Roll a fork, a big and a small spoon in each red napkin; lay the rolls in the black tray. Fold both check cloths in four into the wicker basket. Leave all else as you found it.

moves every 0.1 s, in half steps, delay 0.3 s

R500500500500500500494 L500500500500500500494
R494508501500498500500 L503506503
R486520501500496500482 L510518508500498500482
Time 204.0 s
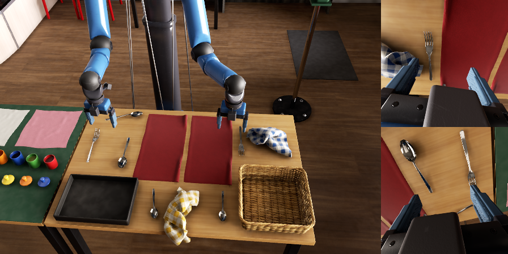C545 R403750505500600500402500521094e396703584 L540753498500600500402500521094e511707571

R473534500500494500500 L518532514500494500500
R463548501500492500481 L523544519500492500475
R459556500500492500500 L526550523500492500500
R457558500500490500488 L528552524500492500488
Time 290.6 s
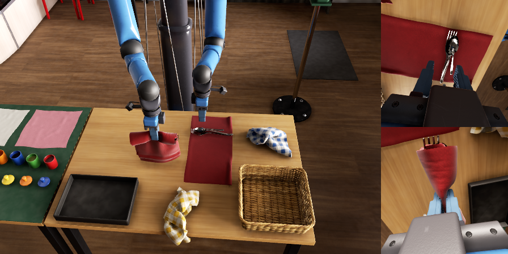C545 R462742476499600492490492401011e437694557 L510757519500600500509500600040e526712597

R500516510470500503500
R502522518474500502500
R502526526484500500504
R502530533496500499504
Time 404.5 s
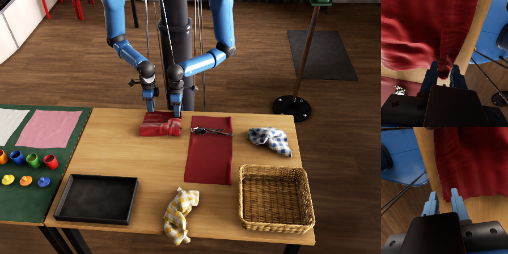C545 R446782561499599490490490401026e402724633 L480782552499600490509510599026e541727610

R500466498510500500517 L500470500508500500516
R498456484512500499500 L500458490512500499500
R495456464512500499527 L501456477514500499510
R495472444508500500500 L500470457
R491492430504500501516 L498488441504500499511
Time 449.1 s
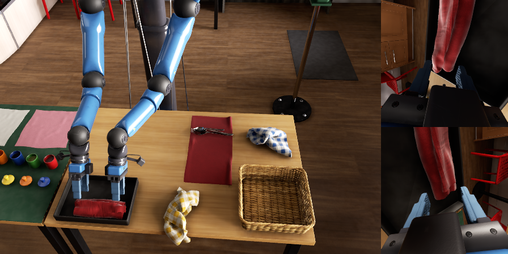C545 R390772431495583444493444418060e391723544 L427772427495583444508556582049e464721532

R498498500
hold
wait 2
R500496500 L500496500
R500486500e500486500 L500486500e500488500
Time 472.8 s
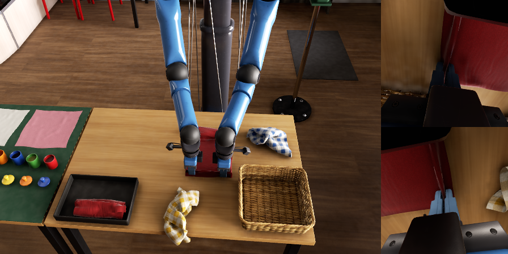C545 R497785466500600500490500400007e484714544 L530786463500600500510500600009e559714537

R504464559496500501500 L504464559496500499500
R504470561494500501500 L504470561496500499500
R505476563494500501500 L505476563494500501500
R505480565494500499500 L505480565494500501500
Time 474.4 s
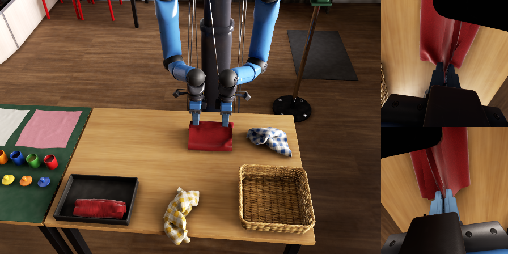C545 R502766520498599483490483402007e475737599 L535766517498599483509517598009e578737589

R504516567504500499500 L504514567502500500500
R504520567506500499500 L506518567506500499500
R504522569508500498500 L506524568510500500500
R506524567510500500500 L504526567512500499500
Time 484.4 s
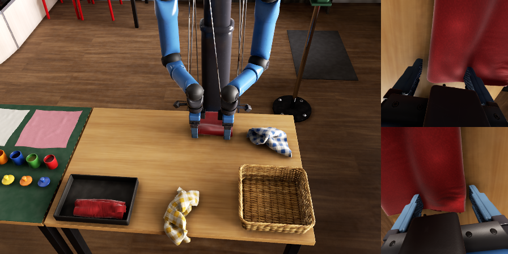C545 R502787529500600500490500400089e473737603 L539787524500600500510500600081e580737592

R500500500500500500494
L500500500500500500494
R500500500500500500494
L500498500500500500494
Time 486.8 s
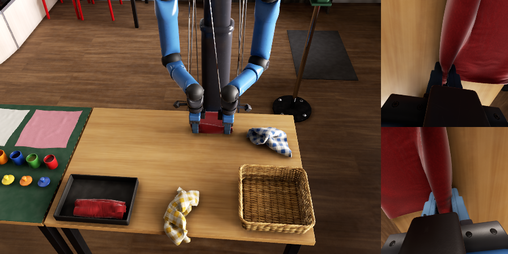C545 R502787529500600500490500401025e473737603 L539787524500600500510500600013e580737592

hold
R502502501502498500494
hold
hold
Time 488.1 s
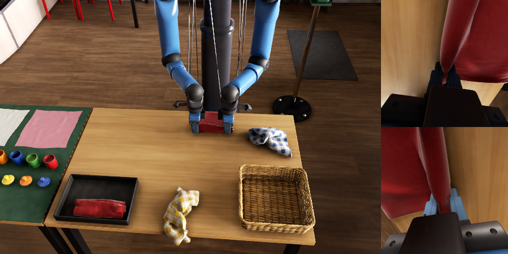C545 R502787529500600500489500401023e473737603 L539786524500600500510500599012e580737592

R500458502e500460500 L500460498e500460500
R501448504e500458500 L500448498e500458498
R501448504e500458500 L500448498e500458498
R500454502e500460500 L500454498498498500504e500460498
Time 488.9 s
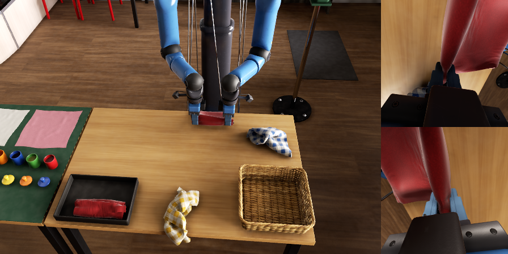C545 R502772529500600500490500401023e473725603 L539772525500600500510500599010e580725592

R500472502e499460502 L500470498e500460500
R500486502e499474502 L500486498e500474502
hold
hold
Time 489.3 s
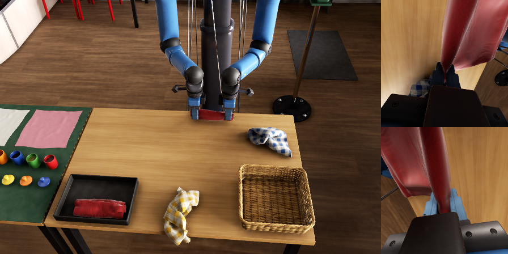C545 R502764529500600500489500401022e473716603 L539763524500600501510499599009e580716592

R500500502500498500504 L500498498498498500504
R500498502500498500500
hold
L500498498
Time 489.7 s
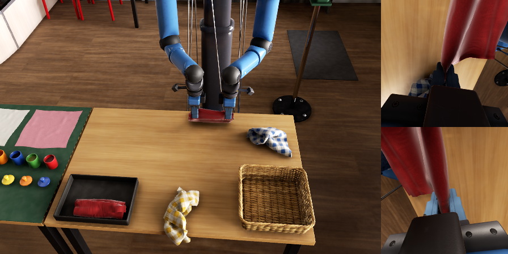C545 R502763529500600500489500401020e473712603 L539762524500600500510500600007e580712592

hold
hold
hold
hold
hold
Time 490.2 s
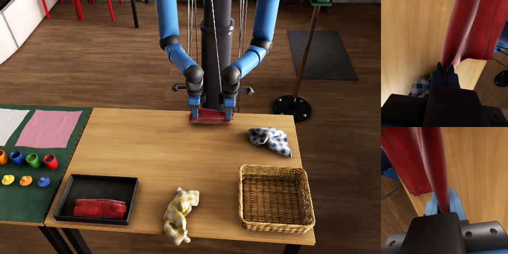C545 R502763529500600501489501401020e473712603 L539762524500600500509500600007e580712592

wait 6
R500492490 L499490488
R498482476496496499500 L498480474496500499500
R498470459492496500500 L498472459494500499500
R498462447492498502500 L498464447494500499500
R497460443492498502500 L497460443494500499500
R497460443490496500500 L497462443492500500500
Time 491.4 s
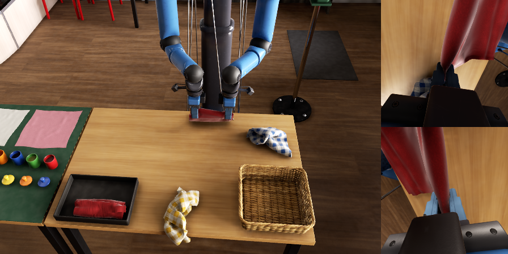C545 R502761527500600500490500401020e474712601 L539760522500600499509501600007e579712590

R497462443492496500500 L497464443492500500500
R497464443492496500500 L495466444494500499500
R496470441 L496472441
R495476437 L495478437498500500500
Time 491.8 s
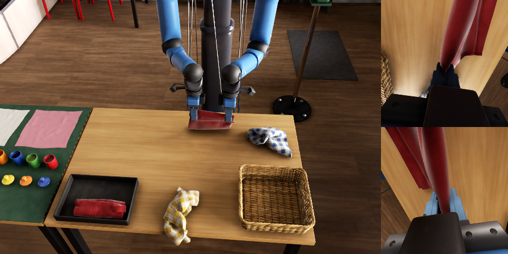C545 R501753515500600494490494401021e477712592 L538752510500600494510506599007e575712582

R497484435 L495486435
R496490433 L497492435500500500500
R497492435500498500500 L495494435502500500500
R497492437 L495492435
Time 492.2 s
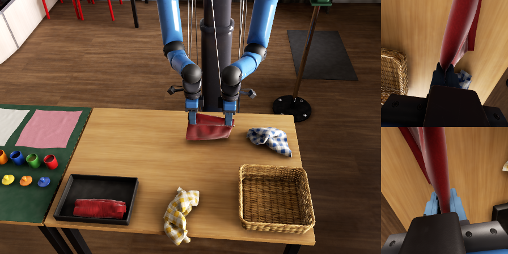C545 R499746501500600492491492401021e479709581 L536746497500600492510508599007e570709571

R497492435500498500500 L495492435500500500500
R495492437502498500504 L495492437502500500500
R497494443 L497492445
R498494451500498500500 L497494453500500500500
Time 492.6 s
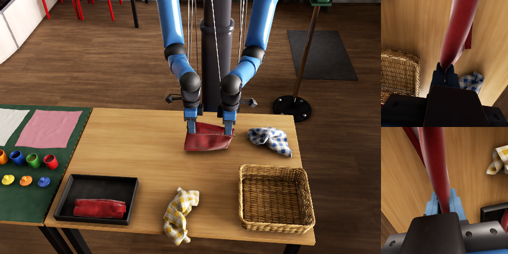C545 R498744485500600492491492401020e482703564 L535745480500600493510507599007e565703554

R498494467 L496496468
R499496480500498500500 L497494480500500500500
R500498492500498500504 L500496490
R500498500
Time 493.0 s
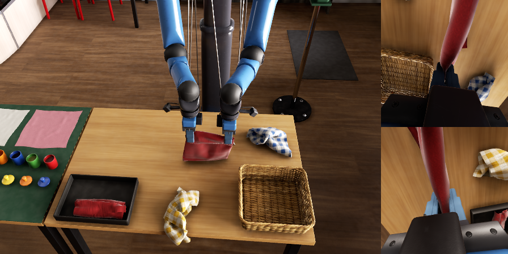C545 R497743473500600494491494401019e483697553 L534744468500600495510505599007e562697545

hold
hold
hold
hold
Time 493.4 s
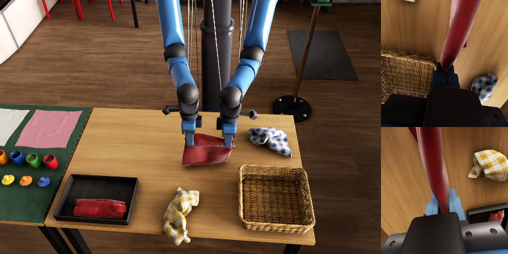C545 R497743471500600494491494401019e483696552 L533743467500600495510505599007e562696543

hold
R497488497 L499488496
R497480495 L499478494
R497480503502498501500 L500476502500500500500
R497490515504498501500 L502484516504500499500
R499506531506498501500 L503504530
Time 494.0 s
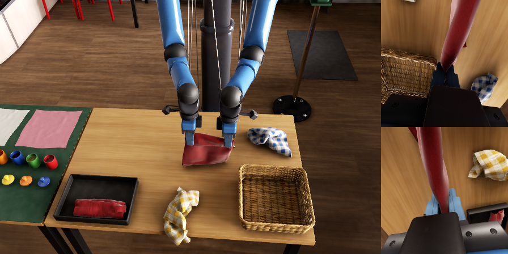C545 R497741470500600494491494401019e483696551 L533742466500600495510505599007e561695543

R502520543506500501500 L504520542506500501500
R503530547508498500500 L503530547508500500500
R503532545510498500500 L503532545508500498500
R502536541512498499500 L504536540512500499500
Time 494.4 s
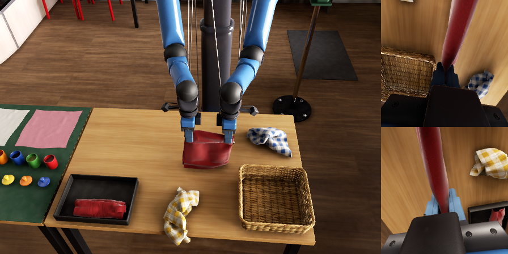C545 R496741473500600497491497400019e482697553 L534740469500600497510503599007e562696544

R501540539512498499500 L503540538514500499500
R501540537515498501500 L503540538514500499500
R503538538515498501500 L503540538514500499500
R503538538514498499500 L505540538514500499500
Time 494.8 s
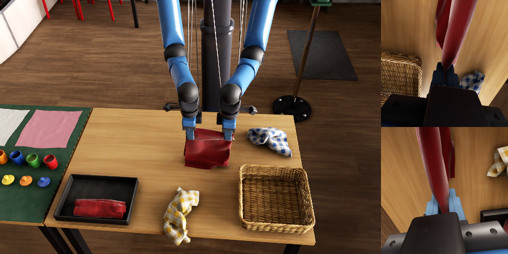C545 R497748483501600504491504400019e482700558 L535747479501600505510495599007e563700550

R503538536514500499500 L505538536514500499500
R500538535514500499500 L503538536514500499500
R500540535512498499500 L502540534512500499500
R502542533512498499500 L504542532510498500500
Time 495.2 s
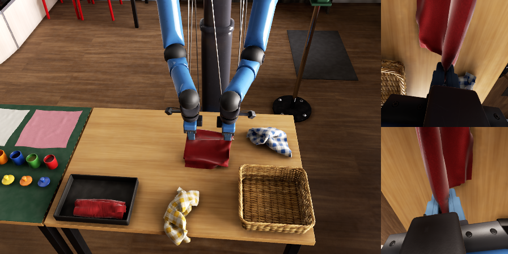C545 R498757491502599515492515401018e482702561 L535757487502599516510484598007e564702552

R502542533512500499500 L503542530512498499500
R501542531512500499500 L503542530512500499504
R501542531512498499500 L503542530510500500500
R501540531510498500500 L504542532510500500500
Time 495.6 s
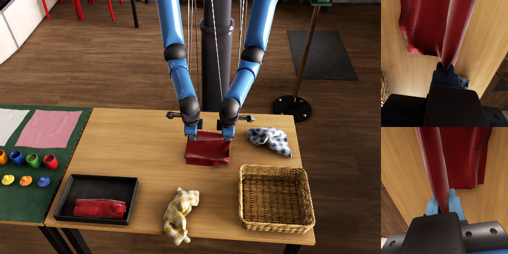C545 R499768500503597526492526404018e481702563 L536767496503596526509473596007e565702554

R501540531510498500500 L504540532510500500500
R501536529510500500500 L502536526510500498500
R501528522508500500500 L503530522508500498500
R500520516506498499500 L502520516506500499500
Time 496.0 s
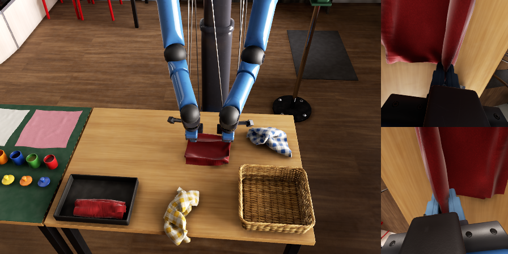C545 R499776505503594533492533406018e482702562 L537776502503594534509466594007e565702554

R500514510504498499500 L503514512
R499506506 L501506506502500500500
hold
hold
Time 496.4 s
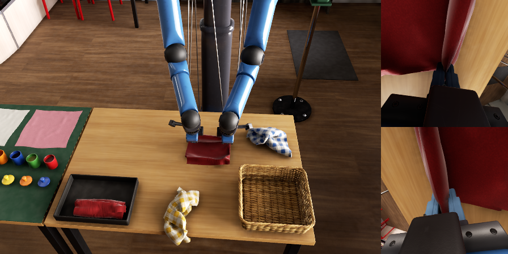C545 R500784511504592540492540409018e482702561 L537783507504591540508460591007e564702553

hold
hold
hold
hold
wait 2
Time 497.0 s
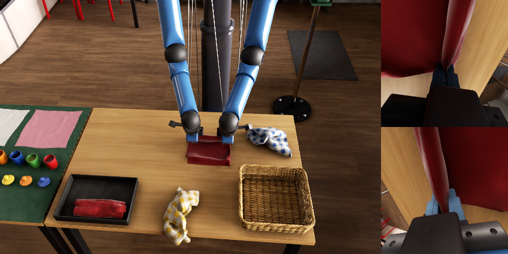C545 R500784511504592540492540409018e482702561 L537783508504591541508459591007e564702553

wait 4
R500498500500498500524 L502498500500500500527
R500494500 L501494498498500500528
R499490494498500500500 L499490494
R499486488496500501500 L497486488496502499529
R501480479494498499500 L495480481492502500500
R502474473490498500500 L492476475490500500516
R499472471488500501500 L493474473488500501500
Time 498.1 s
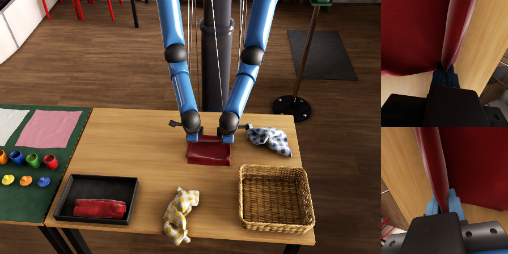C545 R500783511504592539492540409022e482702561 L537782507504591540508459591007e564702553

R499472471486500501500 L497472470486500501500
R499474469482500500500 L497474470482500502500
R498478467480500501500 L496478466480500501503
R497482464476500502500 L497482464476500502500
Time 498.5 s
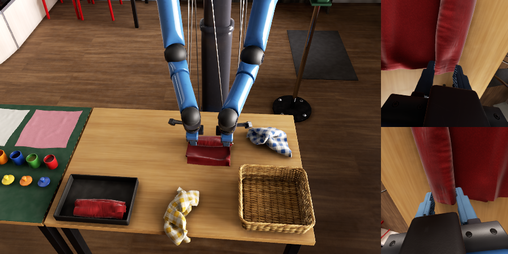C545 R500778505503594533492533406042e482702562 L536777502504594533509467594037e564702554

R499488461474500502500 L497488462474500502500
R498492466476500502500 L498492466476500502500
R499494471478500501500 L497494472478500501500
R499496480484500502500 L499496480484500502500
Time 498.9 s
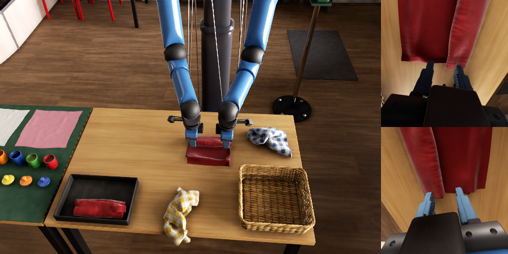C545 R499773498502598517492518402042e481704565 L535772494502598518510482598040e565704557

R499496488490500500500 L499496488490500500503
hold
R500500498 L500500498
hold
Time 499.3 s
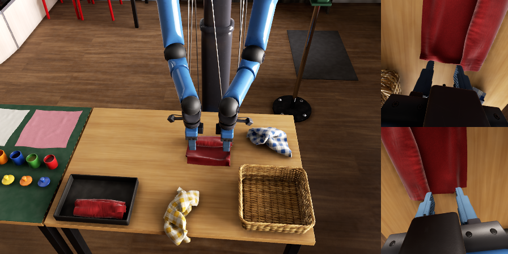C545 R499771491500600502492502400042e481705568 L535771488500600502510498599040e566705560

hold
hold
hold
R500506498 L500508498
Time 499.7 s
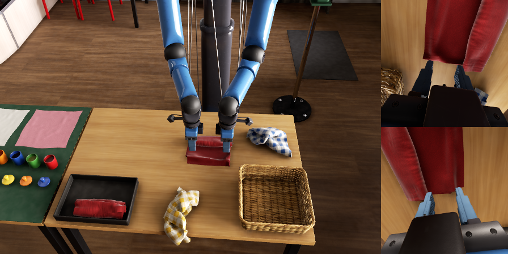C545 R498771490500600500492500400042e481705569 L534771487501600500510500600043e566705560

R499518494500500500503 L497518495
R498528492 L496528491
R498534490 L495534489500500500503
R498538490 L497538488
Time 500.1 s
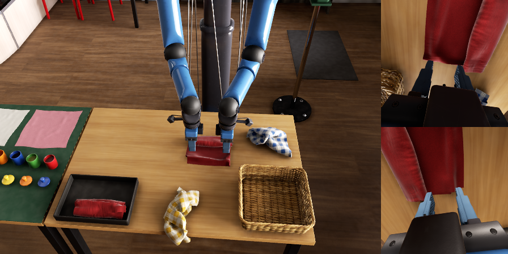C545 R498772490500600500492500400042e481705568 L534772487501600500510500600043e566705560

R500538490 L497536488500500500504
R500532492 L496532491
R498526492 L496526493
R499520494 L497520495
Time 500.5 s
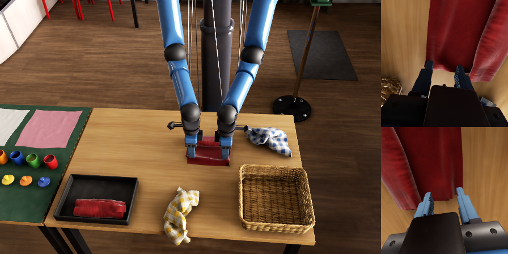C545 R498780488500600500492500400045e481704565 L533780484501600500510500600043e564703556

R500512498 L499512496
R500504498 L500506498
hold
hold
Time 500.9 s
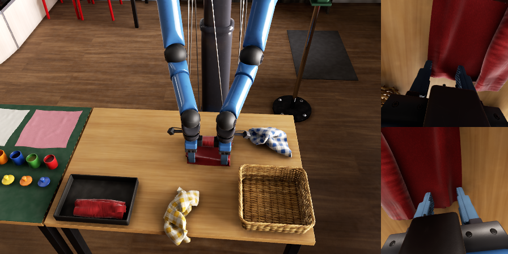C545 R498786486500600500492500400045e482701561 L533786482501600500510500600047e562701551

hold
R500500502
R500502502 L500502502
R500502500 L500504502
R500502500 L500504500
R500502502500500500494 L500504500500500500493
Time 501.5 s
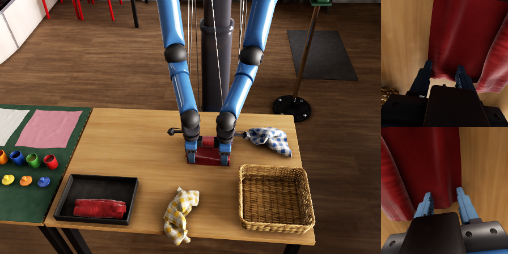C545 R498786486500600500492500400045e482701561 L533786482501600500510500600047e562701551

R501502504 L501504504
R499500506500500500486 L500504508500500500490
R500498508 L500506508500500500490
R500500508500500500485 L500506510500500500490
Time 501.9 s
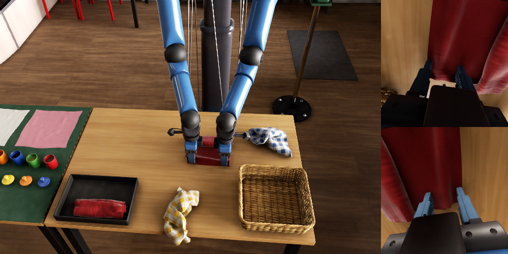C545 R498787487500600500492500400045e482701561 L533787483501600500510500600047e562700551

R502502508 L503506512500500500490
R502502508500500500492 L503506512500500500490
R499504506 L502508510502500500490
R499504506500500500493 L502508510502500500490
